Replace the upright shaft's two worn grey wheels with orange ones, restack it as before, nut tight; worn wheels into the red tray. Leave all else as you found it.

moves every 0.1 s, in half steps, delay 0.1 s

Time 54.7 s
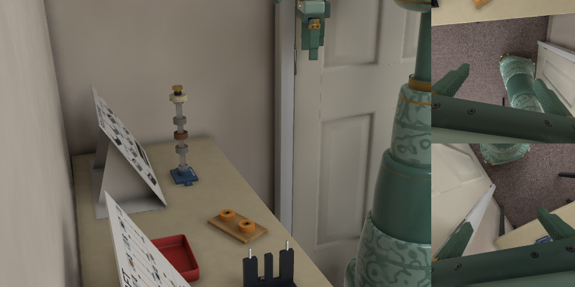C522 R575575647500600500498500400110e641530675 L553565556500600501502499600110e622519534

hold
Re495500511
Re487500527
R502500501e485500535
Re490500524
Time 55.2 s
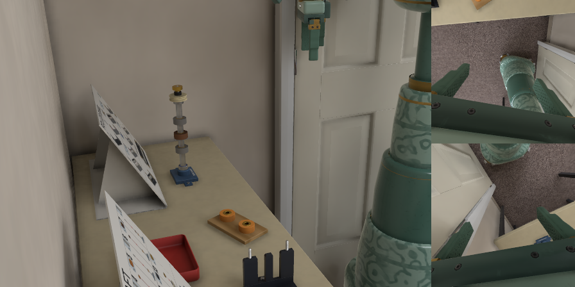C522 R575575646500600500498500400110e639530679 L553566556500600501502499600110e622519534

hold
hold
hold
B501503501
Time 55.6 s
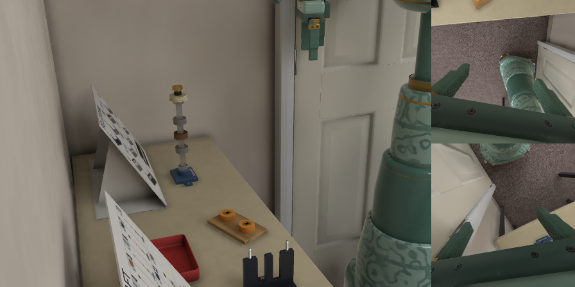C522 R575575646500600500498500400110e639530680 L553565556500600501502499600110e622519534

B505509503
B509516506
B512523509
L498502493 B515530511
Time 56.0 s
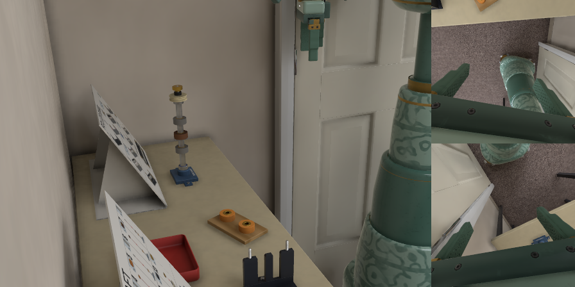C522 R571575640500600500500500400110e634530674 L551565549500600500500500600110e620520528

B519537514
B522543516
B525548518
B526551519
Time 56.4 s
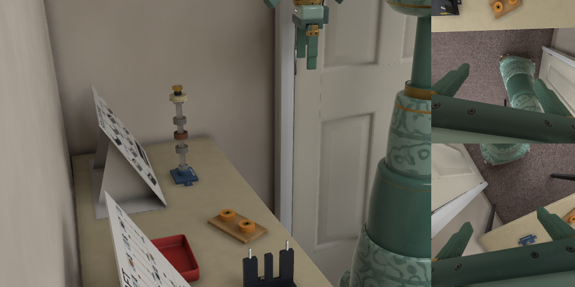C522 R562575618500600500504500400110e623530655 L546565526500600501496499600110e616520509

B528556521
B529557521
B530560522
B530560522
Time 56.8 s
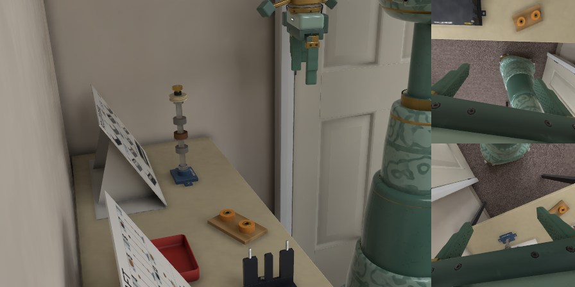C522 R550575588500600500510500401110e609530629 L540565495500600501490499599110e611520482

B530559522
B529557521
B527554519
B526550518
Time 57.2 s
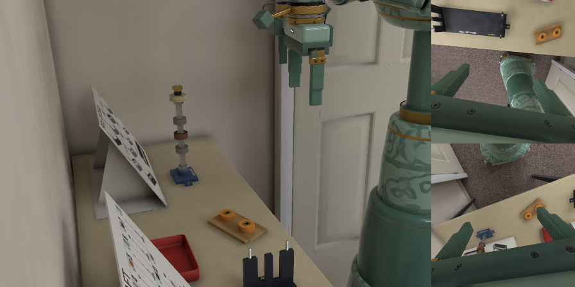C522 R539575553500600500517500401110e596530602 L535566460500600501483499599110e607520455

B523545517
B521540515
B518534513
B514527510
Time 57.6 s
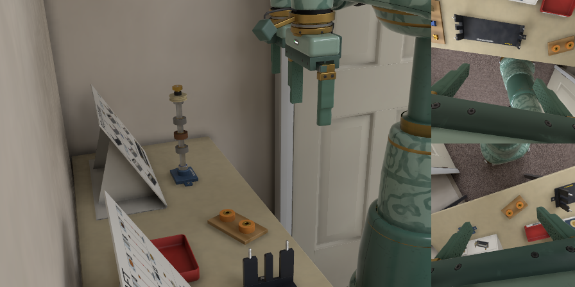C522 R533575532500600500521500402110e588530582 L533566439500600501479499598110e605520436

B511521508
B507513505
hold
hold
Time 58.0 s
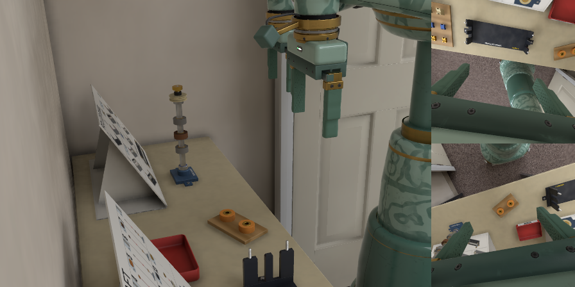C522 R532575526500600501522501403110e586530575 L533566433500600501478499597110e605520429

hold
R501498503
Re503510495 L499498497e499508497
Re504522489 Le496518495
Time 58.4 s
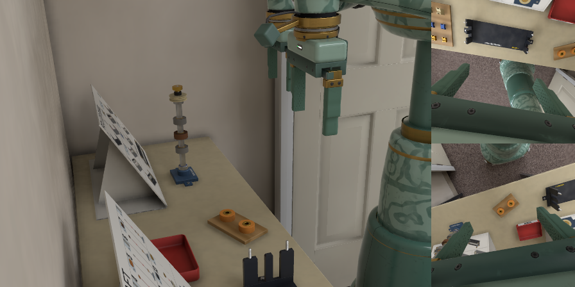C522 R532575527500600500522500403110e586530575 L533565433500600501478499597110e605520429

Re507530483 Le497526494
Re508530482 L501498503e495526493
Re506526481 Le495522493
R500500500e504520484 L502500501e496516495
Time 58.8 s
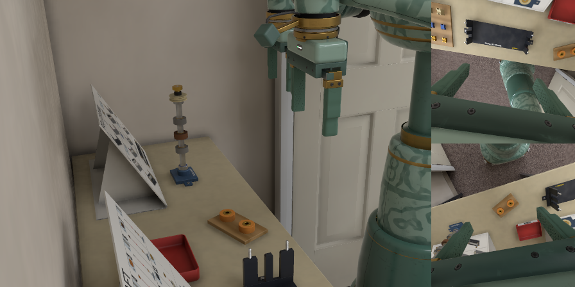C522 R532575527500600500522500403110e587537571 L533565434499600501478499597110e604525428

Re503510490 Le497510496
hold
hold
hold
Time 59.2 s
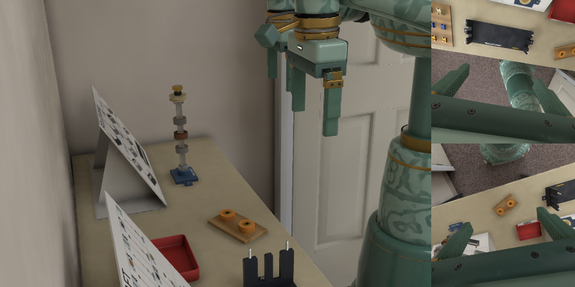C522 R532575527500600500522500403110e588538570 L533565433500600501478499597110e604526427

hold
R499500497 L500500500
R492500489497498501500e481498510
R481500480495496502500e457494524
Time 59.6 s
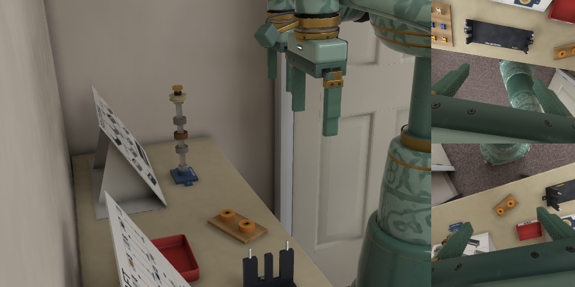C522 R531575526500600500523500403110e586538571 L533565433500600501478499597110e604526428

R471504477495496502500e433488539
R463512484495498502500e412478552
R455520503496502498500e397464567
R444526531499510493500e387446577
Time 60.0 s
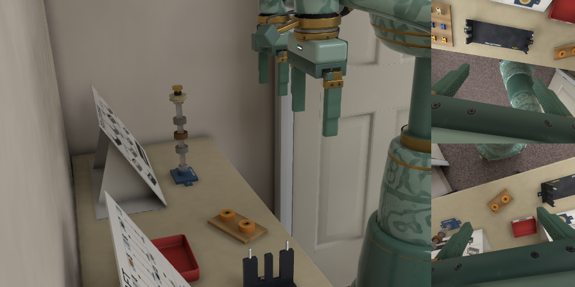C522 R524578522499600497524497403110e569533581 L533565433500600501478499597110e604526427

R430528569505524491500e388428584
R414522606508540490500e395412591
R402512638507554492500e409400596
R395496657506564497500e428396593
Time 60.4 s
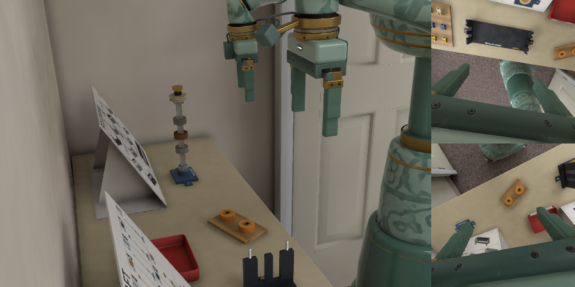C522 R504582546505600502492502400110e547516598 L533565433500600501478499597110e604526427

R394480663504568500500e448398586
R405468653502566505500e467410573
R421464635500558509500e480424562
R443470603498544508500e491444545
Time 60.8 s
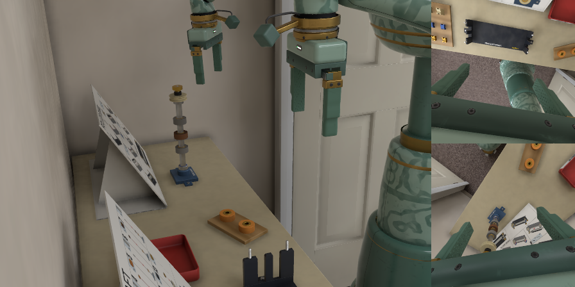C522 R486577573502600501454502411110e539497614 L533565434500600501478499597110e604526428

R466480561498528504500e498470524
R486490526499512502500e499486511
Re501498503
hold
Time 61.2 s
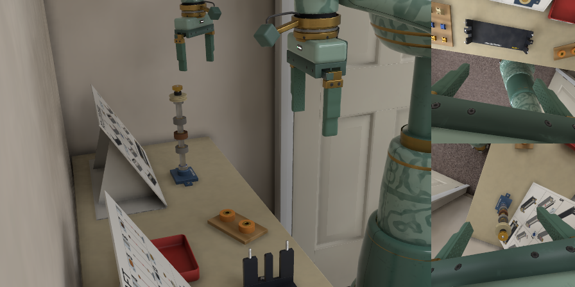C522 R482574581500600499443500418110e539493618 L533565433500600501478499597110e604526428

hold
R502500501
hold
Le500492484
Le499472456
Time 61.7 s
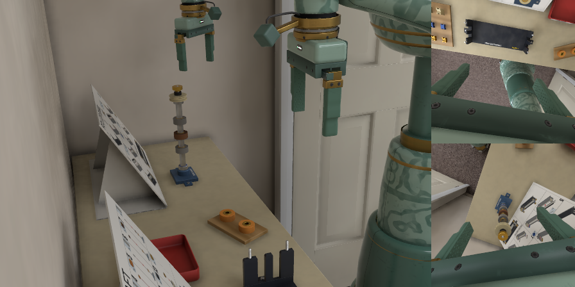C522 R482574581500600500443500418110e539493618 L533565434500600500478499597110e604526426

Le499456436
Le495446434
Le493444439
Le490442444
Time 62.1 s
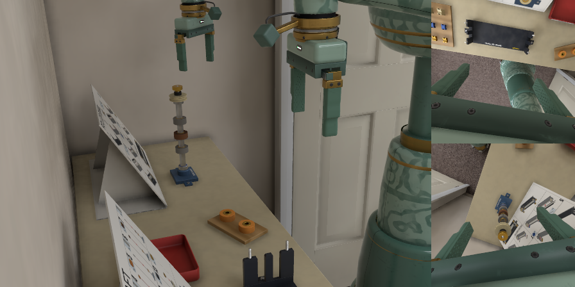C522 R482574581500600500443500418110e539493617 L533566434500600500478500598110e603515414

L500498500e486442451
Le485440457
Le484440464
Le482442470
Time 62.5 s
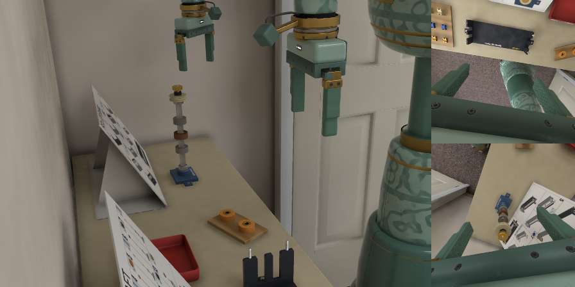C522 R482574581500600500443500418110e539493618 L533566434500600500478500598110e600503405

Le480442473
Le480444478
Le480446482
Le480446487
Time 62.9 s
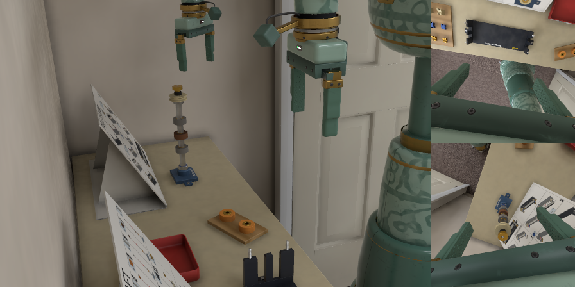C522 R482574581500600500443500418110e539493618 L533566434500600500478500598110e595492400

Le478446490
Le481454494
L501498498500498500500
hold
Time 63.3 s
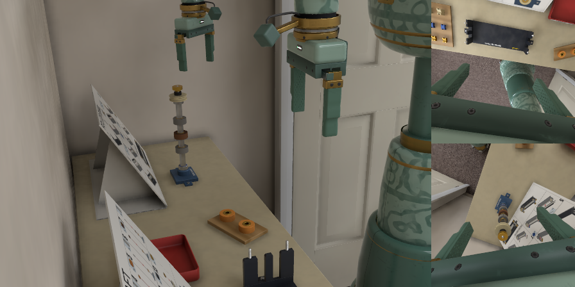C522 R482574581500600500443500418110e539493618 L533565433500600500478500597110e591483399

L502500501
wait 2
L500498500
R500498500
hold
Re500502504 Le501500498
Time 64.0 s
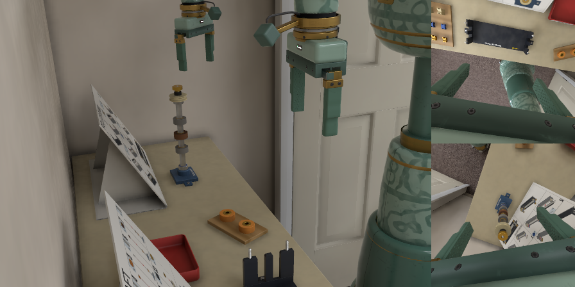C522 R482574581500600500443500418110e539493618 L533565433500600500477500597110e591483399

Re499506506 Le502504496
Re501508507 L502498501e503506495
Re501508507 Le502508496
R502498501e501510507 Le502508496
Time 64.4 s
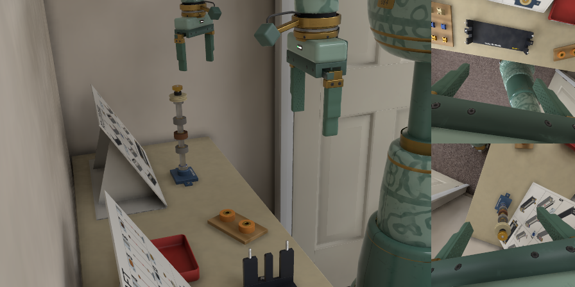C522 R482574581500600500443500418110e539495619 L533565434500600500477500597110e592484398

Re500512509 Le503510495
Re498512508 Le503512495
Re498514508 Le503514495
Re500514509 Le503514495
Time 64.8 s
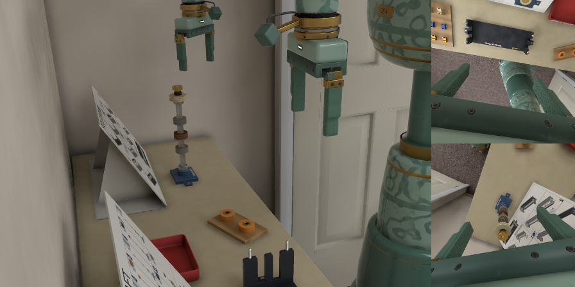C522 R482574581500600500443500418110e539497621 L533565433499600500477500597110e592487397

Re500518509 Le503516495
Re498518508 Le503518495
R500498500e498518508 Le503520495
Re498520508 Le503520495
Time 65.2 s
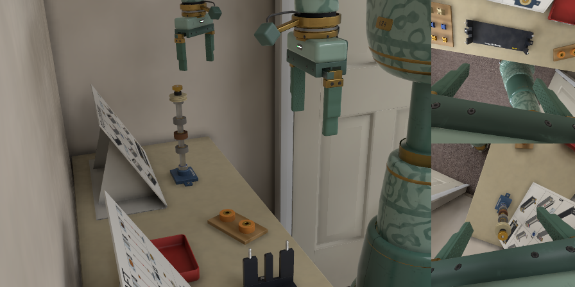C522 R482574581500600500443500418110e539501623 L533565433500600500477500597110e593491396

Re498522508 L500498500e503520495
Re498522508 Le503520495
Re498520508 Le503520495
Re498522508 Le503520495
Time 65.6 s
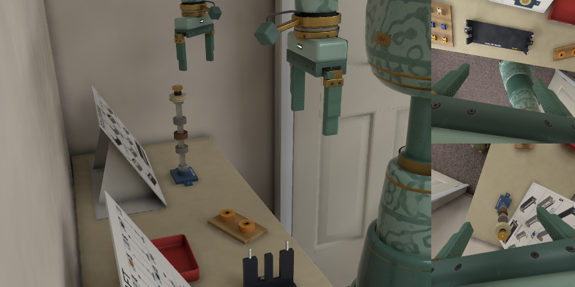C522 R482574581500600500443500418110e538505625 L533565433499600500477500597110e593495395

Re497524505 Le503520495
Re497522505 Le502520496
Re497520505 Le502520496
R500500500e497520505 Le502520496
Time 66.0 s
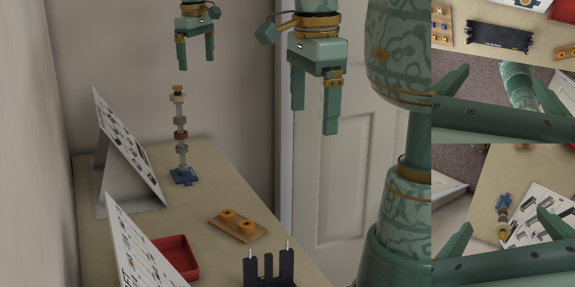C522 R482574581500600500443500418110e538510626 L533565433499600500477500597110e594499394

R500500500e495522504 Le502522496
Re495524504 Le502524496
Re497526505 Le502524496
Re496526503 Le499524497
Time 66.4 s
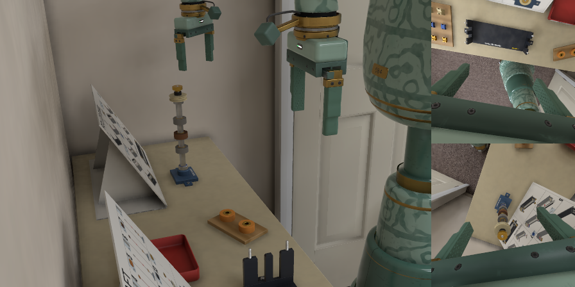C522 R482574581500600500443500418110e538515628 L533565433499600500477500597110e594504393

Re496522503 L501498503e499520497
Re495520502 L501498503502500501500e499520497
R500500500e495522502 Le499522497
Re495524502 L500500500e498522499
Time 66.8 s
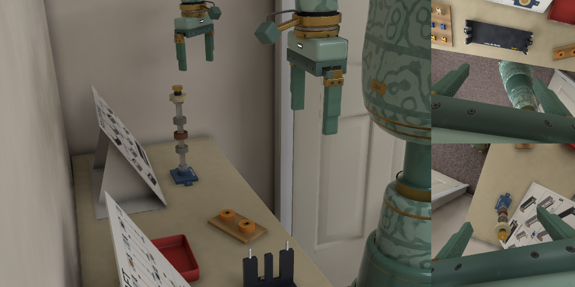C522 R482574581500600500443500418110e537520628 L533565433499600501477499597110e594509393

Re495524502 Le496524500
Re495524502 Le496524500
R500500500e495524502 Le496524500
Re494524499 Le497522501
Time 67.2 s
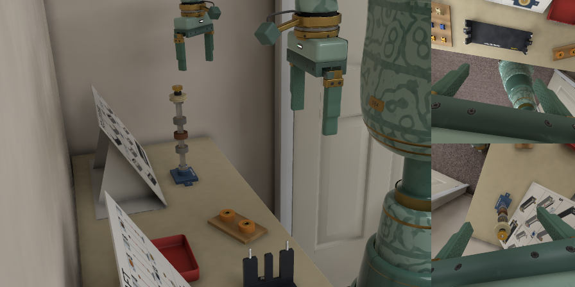C522 R482574581500600500443499418110e536525629 L533565433499600501477499597110e594514392

Re496522500 Le497522501
R500500500500502500500e496518500 Le497518501
Re496518500 Le497518501
Re496518500 Le497516501
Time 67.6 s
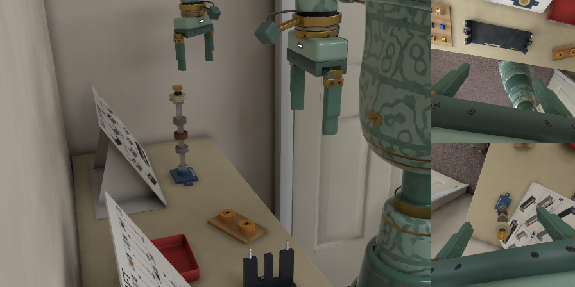C522 R482574581500600500443500418110e535529629 L533565433499600501477499597110e593518392

Re494516499 Le497516501
Re494520499 Le495520502
Re494520499 L502500501e495520502
Re494518499 Le495518502
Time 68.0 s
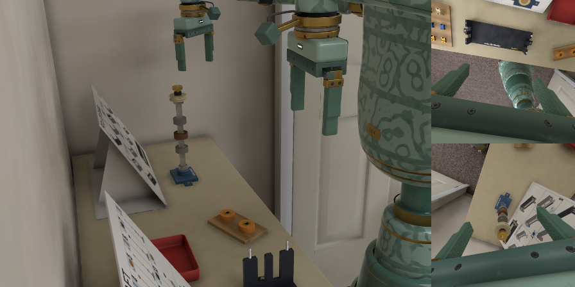C522 R482574581500600500443499418110e535533629 L533565433499600501477499597110e593522392

Re494518499 Le495518502
Re494518499 L500500500e495518502
R500500500e493518496 Le497518501
Re495516497 Le496514503
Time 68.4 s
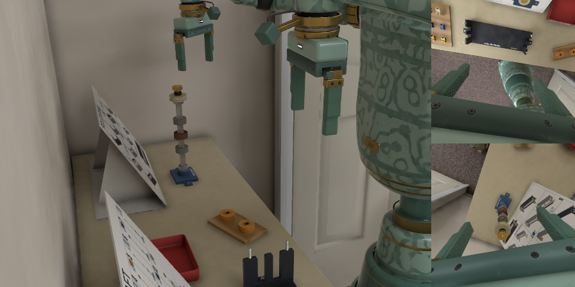C522 R482574581500600500443499418110e534537629 L533565433499600501477499597110e592526392

Re495512497 Le496512503
hold
Re496508498 L502502501e497508501
Le497508501
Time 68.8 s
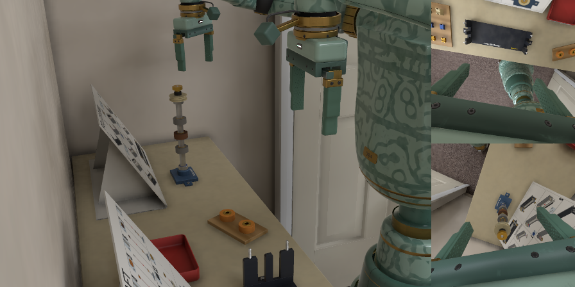C522 R482574581500600500443499418110e533539629 L533565434499600501477499597110e592527393

hold
R500500500e496504498 Le497504501
R500502500
Re498502499 Le500504500
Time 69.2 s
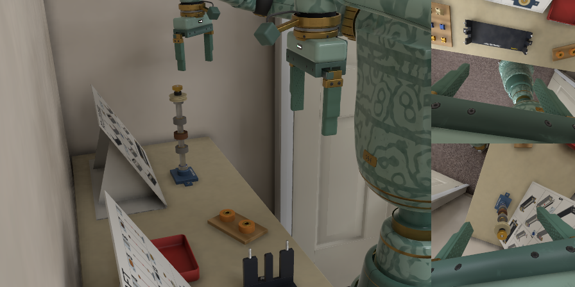C522 R482574581500600500443499418110e532540629 L533565434499600500477499597110e591529393

hold
hold
R502498501
hold
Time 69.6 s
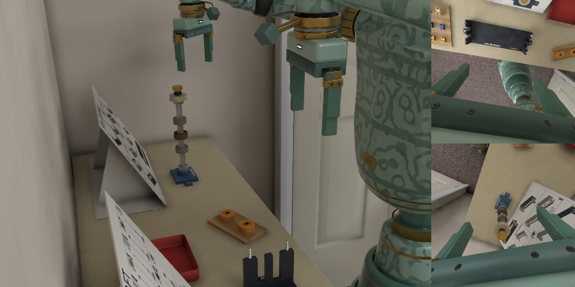C522 R482574581500600500443500418110e532540629 L533565433499600500477499597110e591529393

hold
E493498
E471492
E438484
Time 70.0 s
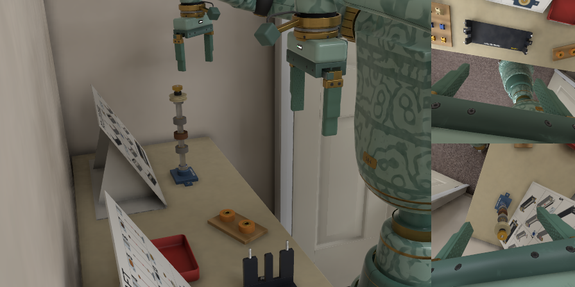C522 R482574581500600500443500418110e533540629 L533565433499600500477499597110e591529393

E405475
E382469
E376467
E388470
